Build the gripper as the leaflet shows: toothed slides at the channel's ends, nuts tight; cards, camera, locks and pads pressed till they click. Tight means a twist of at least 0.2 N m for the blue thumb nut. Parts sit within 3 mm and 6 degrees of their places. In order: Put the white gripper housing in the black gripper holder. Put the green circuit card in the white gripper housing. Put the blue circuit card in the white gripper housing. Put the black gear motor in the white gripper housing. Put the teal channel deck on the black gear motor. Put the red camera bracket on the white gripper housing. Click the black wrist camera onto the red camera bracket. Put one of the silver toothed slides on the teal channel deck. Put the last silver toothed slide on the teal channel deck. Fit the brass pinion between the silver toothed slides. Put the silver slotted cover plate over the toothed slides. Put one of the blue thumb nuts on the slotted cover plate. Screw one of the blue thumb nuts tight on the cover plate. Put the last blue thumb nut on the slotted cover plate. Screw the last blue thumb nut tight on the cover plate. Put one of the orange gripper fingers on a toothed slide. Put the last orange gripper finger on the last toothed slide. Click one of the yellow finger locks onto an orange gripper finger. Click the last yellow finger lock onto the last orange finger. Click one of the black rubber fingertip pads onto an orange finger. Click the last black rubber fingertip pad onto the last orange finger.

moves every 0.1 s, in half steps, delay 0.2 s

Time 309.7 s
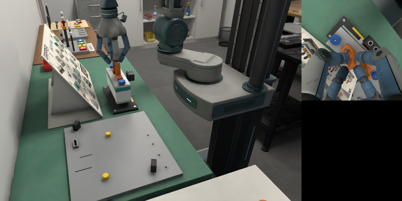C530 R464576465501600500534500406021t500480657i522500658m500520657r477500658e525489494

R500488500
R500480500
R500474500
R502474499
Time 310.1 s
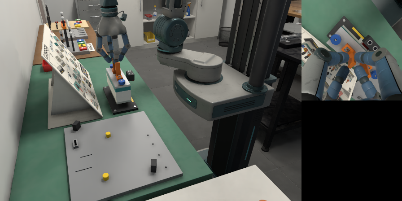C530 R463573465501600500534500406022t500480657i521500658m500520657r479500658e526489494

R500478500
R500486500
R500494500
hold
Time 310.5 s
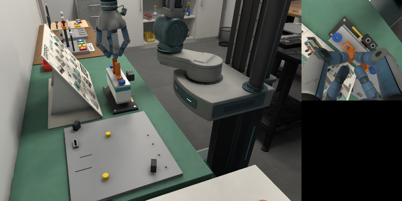C530 R464569465501600500534500406022t500480657i520500658m500520657r479500658e527490495

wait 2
Rt500494502i509500503m500506502r491500503
Rt500474507i539500507m500526507r461500507
Rt500449506i565500502m500552506r435500502
Rt500443499i580500486m500562498r420500486
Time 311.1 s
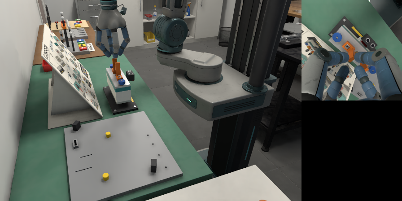C530 R464569465501600500534500406029t500476659i525500659m500524659r474500659e527490495

Rt500454493i569500474m500549493r431500474
hold
hold
Ri507500494r493500494
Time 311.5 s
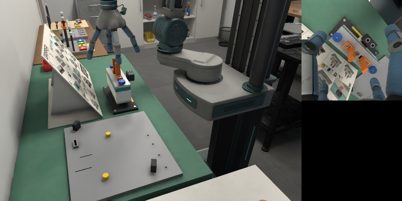C530 R464569465501600500534500406156t500412659i612500648m500587660r388500648e527490495

Rt500502500i503500497m500498500
R502498480500502500500t500512500m500488500
R502498453500508500500r499500499
R503496416500516500500t500511499m500489499
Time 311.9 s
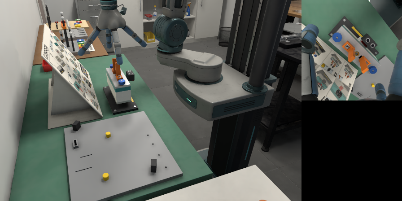C530 R464569465501600500534500406160t500408658i623500639m500591658r377500639e527490495

R504494391500522500500t500511499m500490499
R506494377500528500500t500512500m500489500
R507494375498534501500t500512500m500488500
R507496375498536501500t500513500m500488500
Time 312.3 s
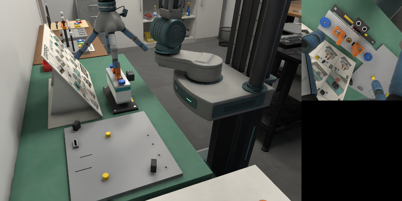C530 R464568446501600500522500402132t500425657i624500638m500576657r376500638e520489487

R508496377498538501500t500512500m500488500
R507500375500540500500t500512500m500488500
R507504375500540500500t500512500m500488500
R506514377498540501500t500512500m500488500
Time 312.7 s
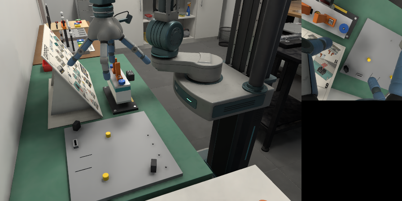C530 R466567423501600500498500400105t500439657i624500638m500564657r376500638e513489476

R506526379498540501500t500512500m500488500
R507542385498538501500t500512500m500488500
R506556390498536501500t500512500m500488500
R505570399498534501500t500512500m500488500
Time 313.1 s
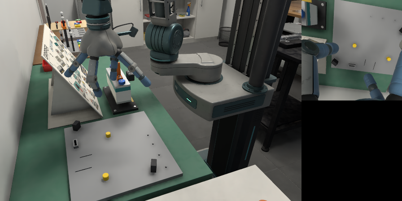C530 R467571394501600501466501406072t500456657i624500638m500548658r376500638e504491450

R505580405498530501500t500512500m500488500
R504586409498524501500t500511500m500488500
R503586412499518503500t500505500m500487500
R504580420497510503500t500504500m500494500e481546422
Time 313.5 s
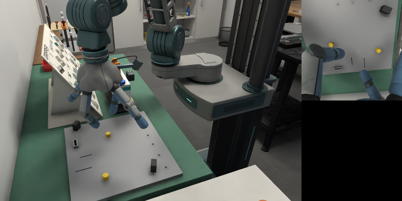C530 R468583375501600501446501416046t500470658i624500638m500535658r376500638e500495435

R503570431m500495500e486544435
R500554451t500505499i499500501m500495498r501500500
R500538464t500501500i501500500m500498500r500500499
R500520481
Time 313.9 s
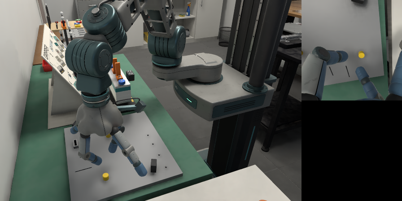C530 R469601357500600501439501421028t500477658i624500638m500524658r376500638e496505414

R498506494r499500499
Rt500499500
R500500500500500500500
Rr501500501
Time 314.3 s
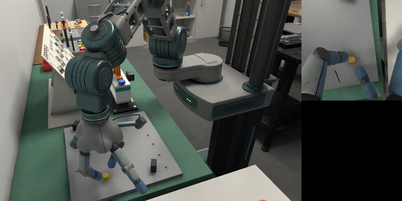C530 R469605353500600500439500421026t500478658i625500637m500523658r376500638e496507412

Rr500500501
R501502502
R500512500
R500520500
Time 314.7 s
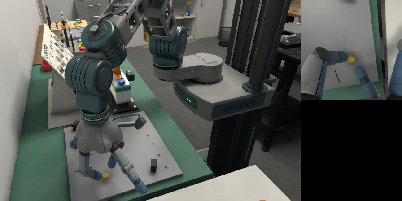C530 R469605353500600500439500421026t500478657i625500637m500523658r376500638e496507412

R500520500
R500516500t500505500m500494500
R500510500
R500506500t500505500m500494500
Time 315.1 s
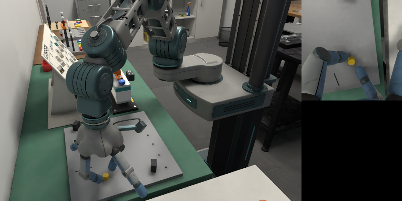C530 R469609353500600500439500421026t500478657i625500637m500523658r376500638e495509410

R500504500t500505500m500494500
Rt500505500m500494500
Rt500501500m500498499
Rt500503498i498500501m500494496r501500501
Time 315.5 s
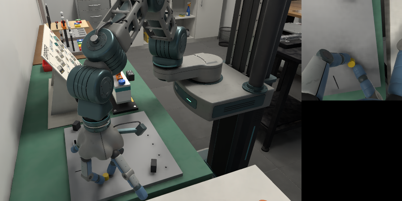C530 R469610353500600500439500421013t500484658i625500637m500516658r376500638e495509410

Rt500506496i495500504m500489494r504500504
Rt500508495i493500506m500487493r507500506
Ri493500505r507500506
R500496500i493500505r507500505
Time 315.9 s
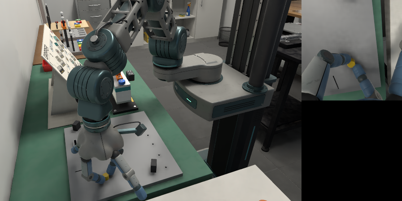C530 R469610353500600500439500421011t500485657i620500641m500515658r379500641e495509410

R500488500t500507497i493500505r507500505
R500478500i493500505r507500505
R499470503i493500505r507500505
R499466528i493500504r507500505
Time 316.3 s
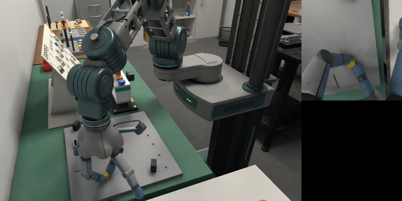C530 R469608353500600500439500421011t500485657i612500647m500515657r388500648e495508411

R499466564i493500504r507500504
R498462598499502498500i493500504r504500502
R499460613499506498500
R499460619502506499500i495500503r503500502
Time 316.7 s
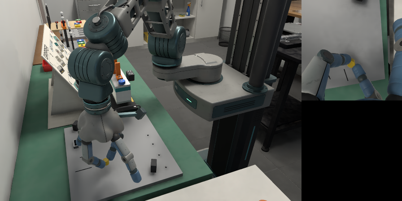C530 R469601365500600499439499421011t500485657i604500652m500515657r396500653e497501422

R502460620502506499500i495500503r504500502
R500458621502508499500
R500458621502508499500
R499458619504508499500
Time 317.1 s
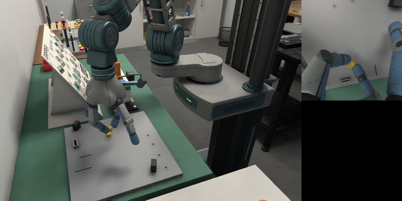C530 R469592389500600499435499424011t500485657i598500656m500515657r400500655e501493445

R499458619501508497500r502500501
R499460619501510497500
R500460621502510499500
R499458619504508499500
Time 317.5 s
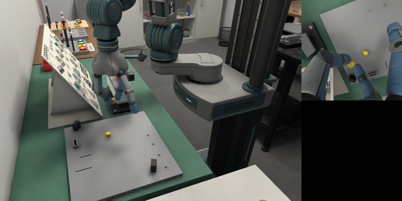C530 R469584414500600499430499428011t500485657i597500656m500515657r401500656e510489467

R499458619502506499500e547502587
R500462608502506499500
R499468596502506499500
R499476570
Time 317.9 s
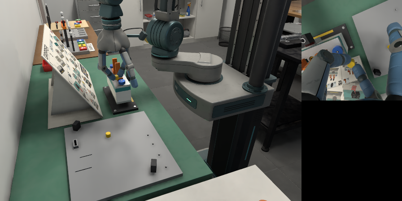C530 R469576436499600499427499431011t500485657i597500656m500515657r402500656e518489482

R498482549
R499490528
R500496511
hold
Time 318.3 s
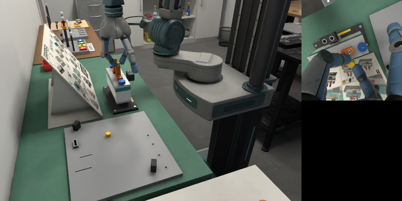C530 R469571450500600499426499433011t500485657i597500656m500515657r402500656e526490492

hold
R500510500
R501522497
R502534499
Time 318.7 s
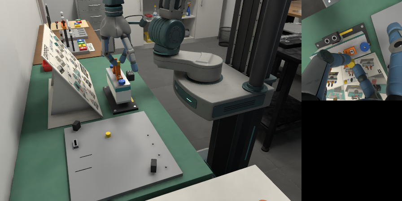C530 R469572450500600500426500433011t500485657i597500656m500515657r402500656e526490491

R500538500
R500536500498502501500
R500528500
R500514500
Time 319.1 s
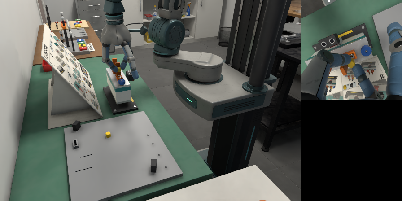C530 R469579450500600500426500433011t500485657i597500656m500515657r402500656e524490490

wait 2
R500500500
hold
R500502500
R500506500
R500508500
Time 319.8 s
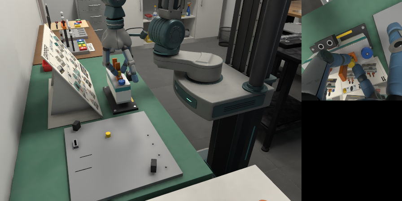C530 R469581450500600499425499433011t500485657i597500656m500515657r402500656e524490490

R500510500
R500510500
R500510500
R500510500
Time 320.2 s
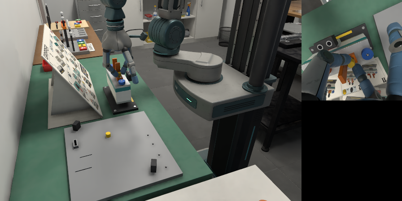C530 R469583450500600499425499433011t500485657i597500656m500515657r402500656e523490489

hold
hold
R500500500
hold
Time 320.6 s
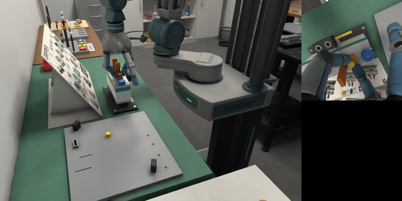C530 R469584450500600499425499433010t500485657i597500656m500514657r402500656e523489489

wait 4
Rt500504498m500494497
Rt500499500m500499500
Rt500498500m500502500
Rt500496500m500504500
hold
hold
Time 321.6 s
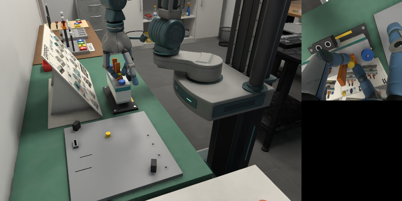C530 R469584450500600499425499433015t500482657i597500656m500517657r402500656e523490489

Ri513500493m500502500r487500493
Ri520500488r485500491
R500496500i520500487r486500491
R500490500m500501500r491500494
